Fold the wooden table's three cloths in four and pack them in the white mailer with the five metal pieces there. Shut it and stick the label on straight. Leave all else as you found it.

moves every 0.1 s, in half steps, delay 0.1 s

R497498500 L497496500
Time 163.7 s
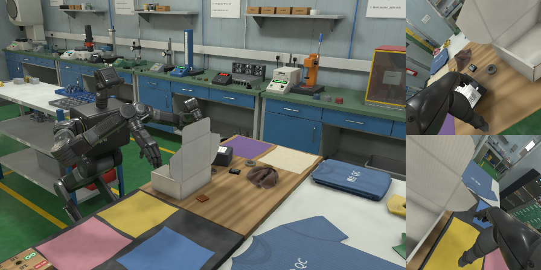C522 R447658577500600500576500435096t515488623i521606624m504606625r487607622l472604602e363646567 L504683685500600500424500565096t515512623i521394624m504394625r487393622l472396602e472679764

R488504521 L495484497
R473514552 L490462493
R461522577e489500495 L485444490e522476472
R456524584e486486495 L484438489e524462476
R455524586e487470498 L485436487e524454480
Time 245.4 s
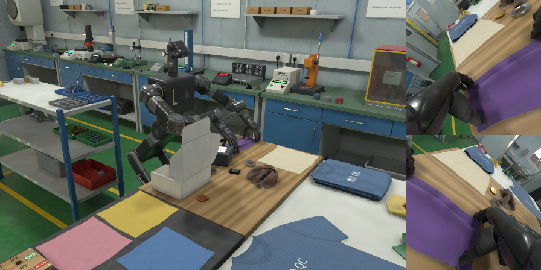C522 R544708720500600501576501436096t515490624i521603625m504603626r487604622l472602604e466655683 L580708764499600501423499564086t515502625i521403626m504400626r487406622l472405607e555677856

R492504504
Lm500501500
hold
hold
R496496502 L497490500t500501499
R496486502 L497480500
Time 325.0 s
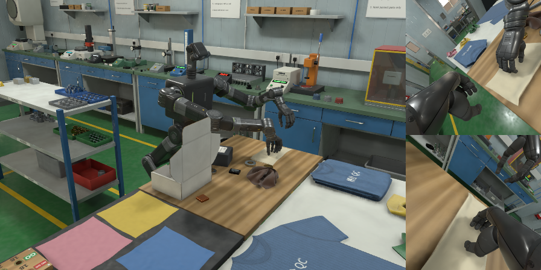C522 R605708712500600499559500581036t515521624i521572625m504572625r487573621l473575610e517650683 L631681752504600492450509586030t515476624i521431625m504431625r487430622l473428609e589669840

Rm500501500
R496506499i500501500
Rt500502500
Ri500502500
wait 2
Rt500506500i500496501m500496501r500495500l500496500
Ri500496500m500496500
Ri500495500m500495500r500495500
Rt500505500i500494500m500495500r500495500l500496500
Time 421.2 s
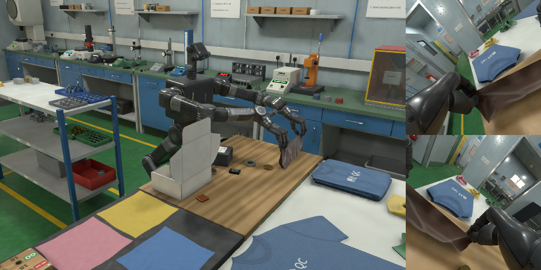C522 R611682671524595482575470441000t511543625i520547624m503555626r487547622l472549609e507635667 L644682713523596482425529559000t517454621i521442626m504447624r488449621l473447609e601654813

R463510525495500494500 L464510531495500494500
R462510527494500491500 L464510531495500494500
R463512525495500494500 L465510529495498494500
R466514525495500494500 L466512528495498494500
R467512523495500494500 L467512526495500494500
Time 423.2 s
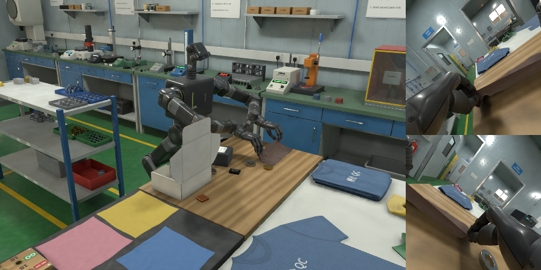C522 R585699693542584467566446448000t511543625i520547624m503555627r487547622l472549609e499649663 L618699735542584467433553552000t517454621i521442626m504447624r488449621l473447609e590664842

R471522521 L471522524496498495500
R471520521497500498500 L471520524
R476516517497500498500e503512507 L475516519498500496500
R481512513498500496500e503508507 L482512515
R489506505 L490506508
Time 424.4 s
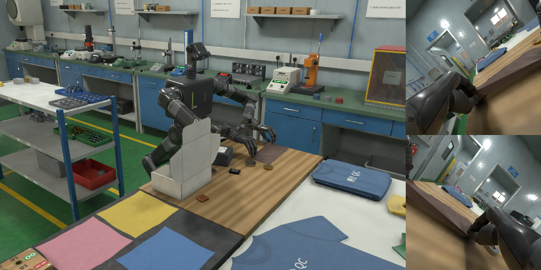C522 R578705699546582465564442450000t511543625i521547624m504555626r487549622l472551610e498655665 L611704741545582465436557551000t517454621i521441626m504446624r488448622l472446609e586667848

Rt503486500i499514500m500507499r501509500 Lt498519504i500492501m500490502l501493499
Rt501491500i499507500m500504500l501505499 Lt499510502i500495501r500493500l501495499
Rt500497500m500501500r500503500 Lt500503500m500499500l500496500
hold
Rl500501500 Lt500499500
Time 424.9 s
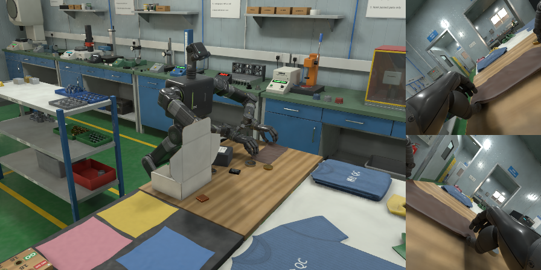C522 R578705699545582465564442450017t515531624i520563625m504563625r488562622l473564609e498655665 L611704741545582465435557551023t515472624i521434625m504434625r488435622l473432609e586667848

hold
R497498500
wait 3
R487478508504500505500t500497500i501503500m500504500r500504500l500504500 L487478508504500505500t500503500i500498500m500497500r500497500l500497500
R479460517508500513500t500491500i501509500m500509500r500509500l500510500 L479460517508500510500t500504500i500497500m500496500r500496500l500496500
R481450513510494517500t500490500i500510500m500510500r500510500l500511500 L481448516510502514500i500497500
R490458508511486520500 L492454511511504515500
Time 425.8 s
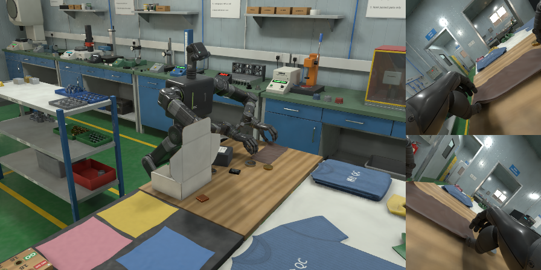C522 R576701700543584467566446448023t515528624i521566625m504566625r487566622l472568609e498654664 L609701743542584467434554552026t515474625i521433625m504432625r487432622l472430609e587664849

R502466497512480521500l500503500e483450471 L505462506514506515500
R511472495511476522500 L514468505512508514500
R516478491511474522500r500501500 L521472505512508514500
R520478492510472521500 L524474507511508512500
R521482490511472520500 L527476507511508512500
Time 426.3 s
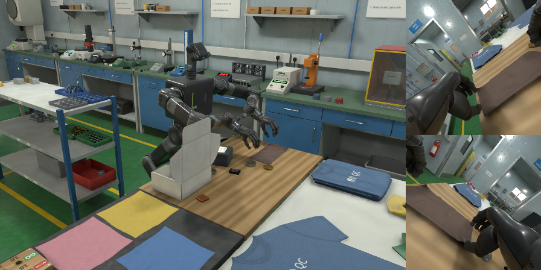C522 R577694701531593480582463456037t515521624i521573625m504573625r487573622l472576609e494643659 L610693745531591474431540560030t515476625i521431625m504431625r487430622l472428609e590656851

R521482490511474520500 L527480507511508512500
R520486492511474520500 L528480509512508514500
R521486495509472519500 L526480508511510512500
R521490498504470515500e501466498 L524480507509512509500
R518490498502468511500e502468501 L523480506507512507500
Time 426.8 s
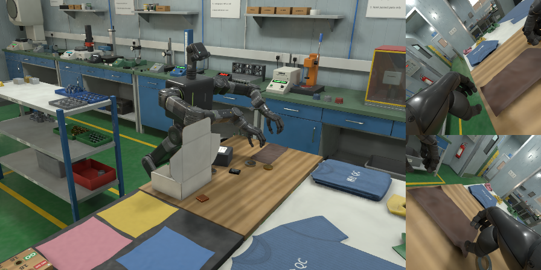C522 R582691700518598494595481474037t515520624i521573625m504573625r487574622l472576609e492635656 L617689747519596481432527568030t515476625i521431625m504431625r487430622l472428609e591649852

R520490499500466510500e505470503 L521480508508512506500
R522490500501466508500e508474506 L523480509508514506500
R522494503499466509500 L523484509507514505500
R524492504499466509500 L524482507507514505500
R525492506499466509500 L523482509507514505500
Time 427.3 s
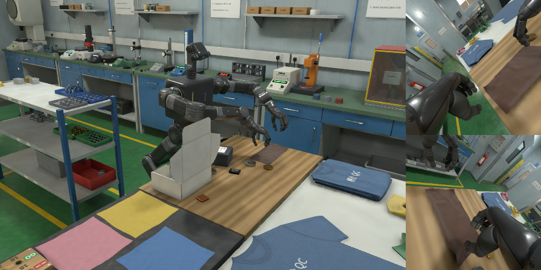C522 R587690700510600498600490500037t515520624i521573625m504573625r487574622l472576609e493628657 L622685749512598486439519577030t515476625i521431625m504431625r487430622l472428609e592645853

R527492507500466507500 L524482507507514505500
R526494508500466507500 L524484507507514505500
R526494508500466507500 L524484507507514505500
R521496508500472507500 L520488507505512506500
R515496506501480506500 L514490505504508505500
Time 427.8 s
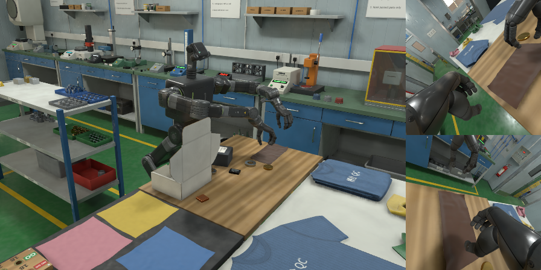C522 R594689702503600500596498528037t515520624i521573625m504573625r487574622l472576609e499627661 L629682751507599490447512584030t515476625i521431625m504431625r487430622l472428609e593643852

R507498505500488503500
L499496502
hold
hold
R503500507500494500500
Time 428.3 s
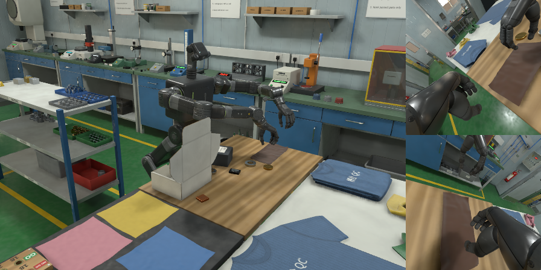C522 R596689703500600500593500538037t515520624i521573625m504573625r487574622l472576609e502629663 L631681752504600492450509586030t515476625i521431625m504431625r487430622l472428609e593643851

R509506516500484500500
R513512524500474500500
R516518526498470499500
R516524526498468499500
R514528525500466500500
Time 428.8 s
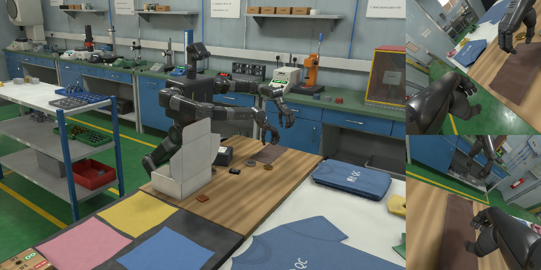C522 R599691706500600500586500550037t515520624i521573625m504573625r487574622l472576609e506634667 L631681752504600492450509586030t515476625i521431625m504431625r487430622l472428609e593643851

R511532522500466500500
R512534518500466500500
R511540515498466499500
R510540514501466498500
R506538512501472498500
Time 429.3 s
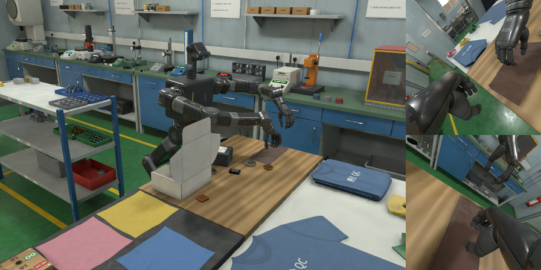C522 R603699711500600499569501572037t515520624i521573625m504573625r487574622l472576609e513643675 L631681752504600492450509586030t515476625i521431625m504431625r487430622l472428609e593643851

R503530507500480500500
R500516503498490499500
hold
hold
hold
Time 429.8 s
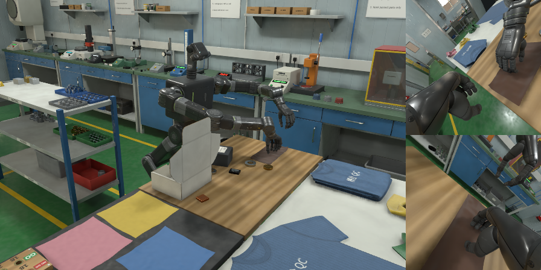C522 R604706713500600500557500582037t515520624i521573625m504573625r487574622l472576609e516648682 L631681752504600492450509586030t515476625i521431625m504431625r487430622l472428609e593643851

R498502499
R498508499
R497512500
R497510500
R497508500
R496508499
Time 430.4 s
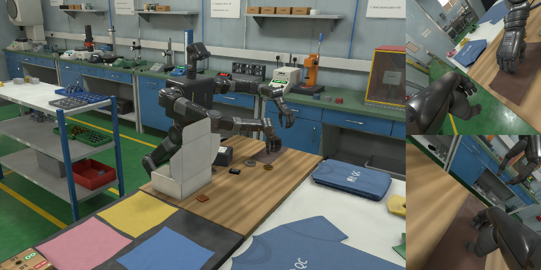C522 R604708713500600500558500582037t515520624i521573625m504573625r487574622l472576609e517649682 L631681752504600492450509586030t515476625i521431625m504431625r487430622l472428609e593643851

hold
hold
R496506499i501500501m500501501
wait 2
R496506499
Ri500501500m500502500
hold
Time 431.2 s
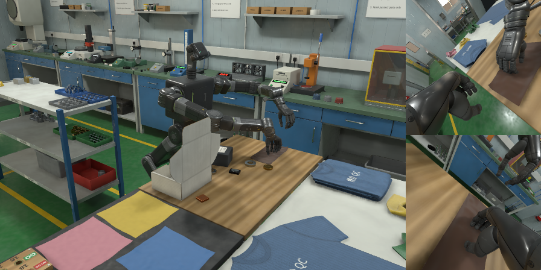C522 R604708713501600500558500582038t515520624i521573625m504573625r487574622l472576609e516649683 L631681752504600492450509586030t515476625i521431625m504431625r487430622l472428609e593643851

hold
Rt500505500i500495500m500496500r500495500l500495500
hold
Ri500495500m500495500r500495500l500495500
Rt500504500i500494500m500495500r500494500l500495500
Rt500504500i500494500m500495500r500494500l500495500
Rt500504500i500494500m500495500r500494500l500495500
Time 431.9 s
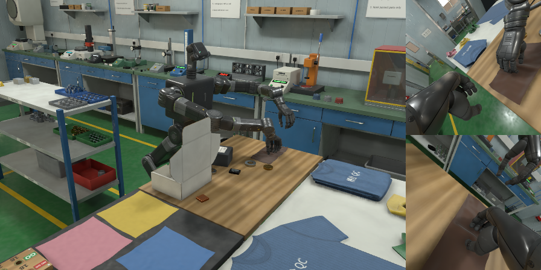C522 R604708713501600500558500582027t515525624i521567626m504567625r487567622l472569609e517649683 L631681752504600492450509586030t515476625i521431625m504431625r487430622l472428609e593643851

Rt500504500i500494500m500495500r500494500l500495500
Rt500505500i500494500m500495500r500494500l500495500
Rt500505500i500494500m500495500r500494500l500495500
Rt500505500i500494500m500495500r500494500l500495500
Rt500505500i500494500m500495500r500494500l500495500
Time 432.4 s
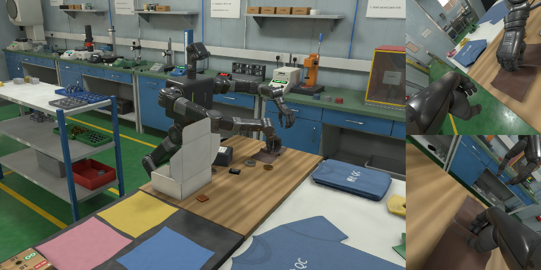C522 R604707713501600500558500582014t515530624i521558626m504560625r487557622l472561609e517649683 L631681752504600492450509586030t515476625i521431625m504431625r487430622l472428609e593643851

Rt500505500i500494500m500495500r500494500l501495500
Rt500506500i500493499m500495500r500494500l501495500
Rt500506500i500493499m500495500r500494500l500495500
Rt501507500i500493499m500495500l500495500
R496506499t501502500m500495500l500495500
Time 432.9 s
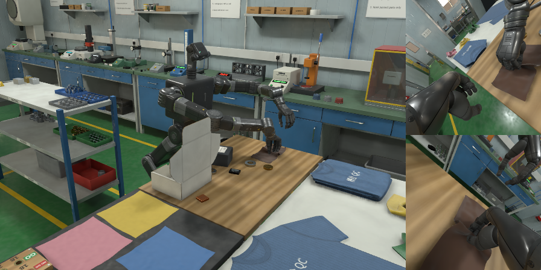C522 R604707713501600500558500582002t514535625i521552626m504552626r487548622l472554609e517649683 L631681752504600492450509586030t515476625i521431625m504431625r487430622l472428609e593643851

Rt501504499i500497499
R496506499t502516495i499492497m500496498
Rt503527490i498487495m500494496l500499500
Rt504535485i498483492m501492495
hold
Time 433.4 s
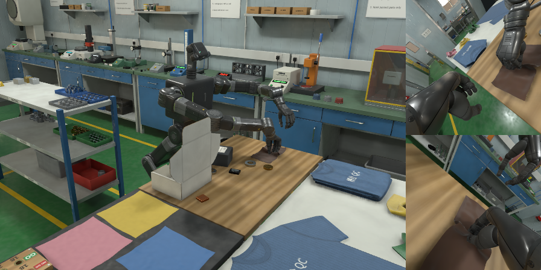C522 R604707713500600499558500582000t514536625i520550625m503551626r487547622l472549609e517649683 L631681752504600492450509586030t515476625i521431625m504431625r487430622l472428609e593643851

hold
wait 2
R497496500
R496492499
R496484499502498501500
R496478499
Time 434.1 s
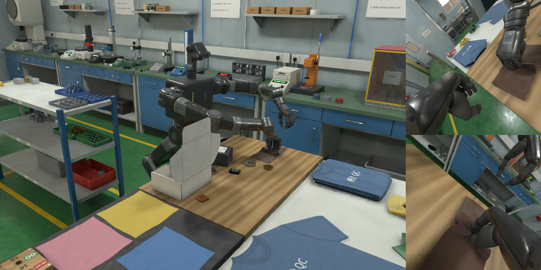C522 R604707713500600499558500582000t514537625i520550626m505551626r487547622l472549609e517649682 L631681752504600492450509586030t515476625i521431625m504431625r487430622l472428609e593643851

R497472500
R497470500
R497470500
R496472499
R496476499
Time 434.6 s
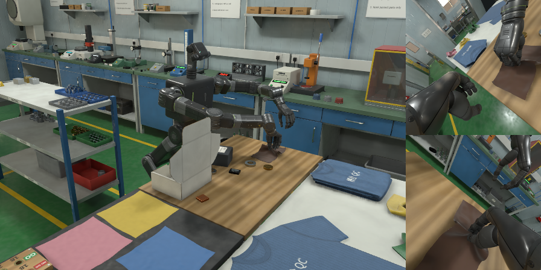C522 R604701713500600500557500582000t514537625i520550626m505551626r487547622l472549609e517646681 L631681752504600492450509586030t515476625i521431625m504431625r487430622l472428609e593643851

R497482498
hold
R497494500
hold
hold
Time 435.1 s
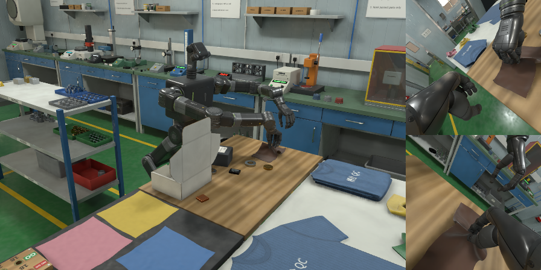C522 R604698713500600500557500582000t514537625i520550626m505551626r487547622l472549609e516645681 L631681752504600492450509586030t515476625i521431625m504431625r487430622l472428609e593643851

hold
R496488499
R496476499500502500500
R494460498501504498500
R491454499501504498500
R488450499500506500500e493470483
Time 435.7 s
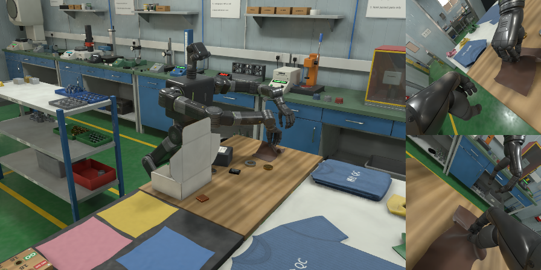C522 R604695713500600500558500582000t514537625i520550626m505551626r487547622l472549609e516643679 L631681752504600492450509586030t515476625i521431625m504431625r487430622l472428609e593643851

R487452498500506500500e493468483
R487452498500506500500
R484456499500508500500
R481456496500512500500
R476458496500514500500
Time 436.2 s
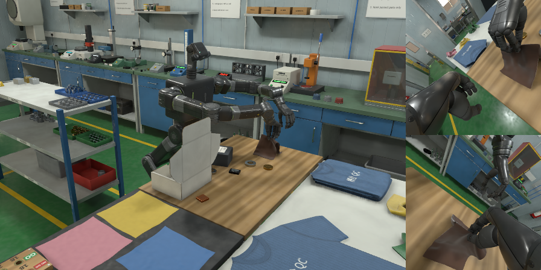C522 R601684713500600500562500579000t514537625i520550626m505551626r487547622l472549609e513636674 L631681752504600492450509586030t515476625i521431625m504431625r487430622l472428609e593643851

R474458492500516500500
R470460494502516501500
R467460492500516500500
R465464490500516500500
R468468490500514500500e469472474
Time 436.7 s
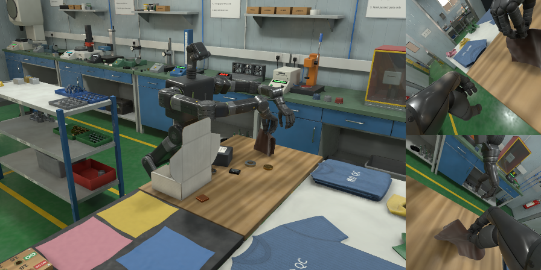C522 R595674711500600500571500570000t514537625i520550626m505551626r487547622l472549609e507631667 L631681752504600492450509586030t515476625i521431625m504431625r487430622l472428609e593643851

R476478493502510501500e478478482
R485486497
R493494500500502500500
hold
hold
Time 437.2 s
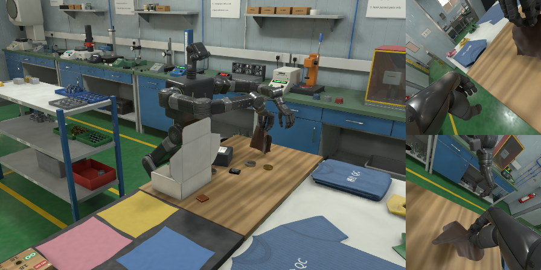C522 R591670710500600501576500565000t514537625i520550626m505551626r487547622l472549609e502626663 L631681752504600492450509586030t515476625i521431625m504431625r487430622l472428609e593643851

hold
hold
hold
hold
hold
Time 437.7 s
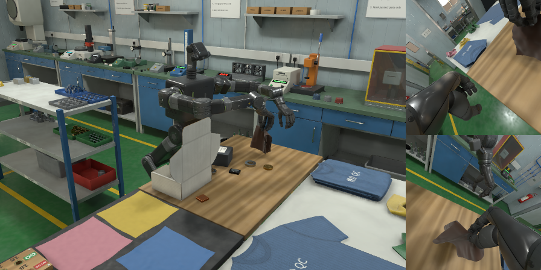C522 R591670710500600500576500564000t514537625i520550626m505551626r487547622l472549609e502626663 L631681752504600492450509586030t515476625i521431625m504431625r487430622l472428609e593643851

hold
hold
R479490492500506500500
R459480486500514500500
R437470475500524500500
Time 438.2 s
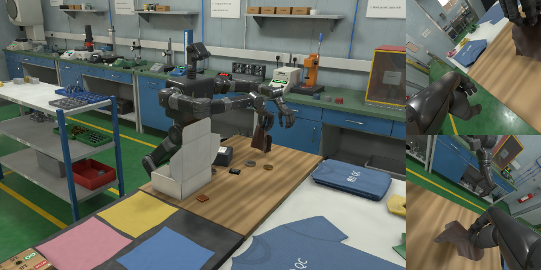C522 R590670710500600500577500564000t514537625i520550626m505551626r487547622l472549609e501626663 L631681752504600492450509586030t515476625i521431625m504431625r487430622l472428609e593643851

R425466472500528500500
R418464467500530500500
R419466466500530500500e419462463
R420468464500532500500
R420470464499532502500
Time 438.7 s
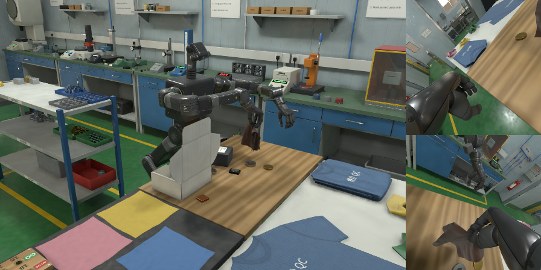C522 R573662703501600500589499545000t514537625i520550626m505552626r487547622l472549609e484619653 L631681752504600492450509586030t515476625i521431625m504431625r487430622l472428609e593643851

R419474463499532502500
R419476463499530502500
R418478460500530500500
R421482459500528500500e412486487
R420484457502526501500
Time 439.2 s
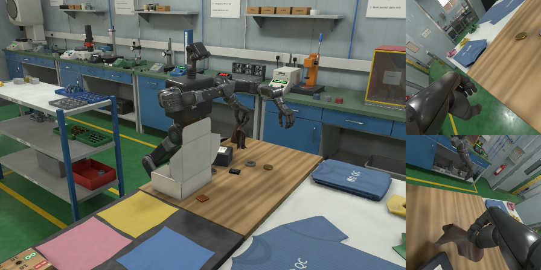C522 R554656694501600500598499520000t513537625i520550626m505552626r487547622l472549609e464613647 L631681752504600492450509586030t515476625i521431625m504431625r487430622l472428609e593643851

R420486457500524503500
R420486454499524502500
R420488454499524502500
R421486452500524500500
R421488452500524500500
